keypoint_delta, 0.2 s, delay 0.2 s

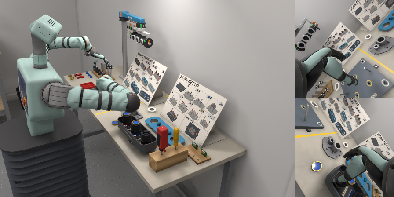R -165 796 1464, 0 100 -1, 71 1 71, 64, tips 13 0 104, 18 76 105, 3 77 105. L -302 665 1736, 0 100 0, -91 0 -42, 71, tips 13 3 105, 18 -81 106, 3 -82 105. Base. Camera 1746, 1 46 89, 100 -1 0

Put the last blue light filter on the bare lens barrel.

R472570530504501505497500499t500503500i500500500m500500501 L500500500t500501500i500500500m500500500 B500500500
